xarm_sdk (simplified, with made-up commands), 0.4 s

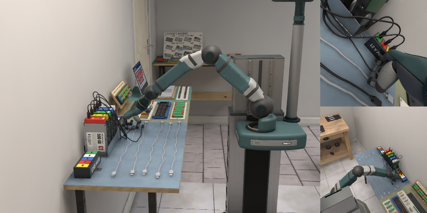R -47 -642 -4, -12 0 -99, -2 -100 0, 0, tips 18 36 105, 19 52 107, 7 44 69. Base. Camera 1790 -327 681, -95 -8 -29, -8 100 -2
arm.set_servo_cartesian([-47.1, -642.2, -3.9, 180.0, 6.7, -1.4])
arm.set_gripper_position(0)
arm.move_thumb(17.6, 36.1, 105.2)
arm.move_index(19.2, 52.2, 106.9)
arm.move_middle(6.8, 43.8, 69.3)
base.move(0.0, 0.0, 0.0)

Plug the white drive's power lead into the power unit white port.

arm.set_servo_cartesian([-48.0, -641.8, -3.8, 180.1, 6.8, -1.3])
arm.move_thumb(18.6, 43.2, 102.4)
arm.move_index(20.2, 46.0, 104.2)
arm.move_middle(6.8, 43.9, 64.5)
